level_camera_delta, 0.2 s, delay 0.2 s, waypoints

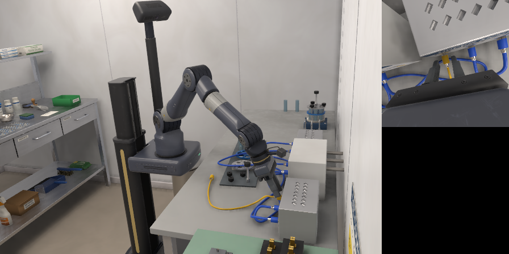R 252 621 1088, 38 91 -15, -36 -1 -93, 31. Base. Camera 692, -3 31 95, 100 9 0

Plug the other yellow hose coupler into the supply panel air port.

R486460509500501500500 B501500501
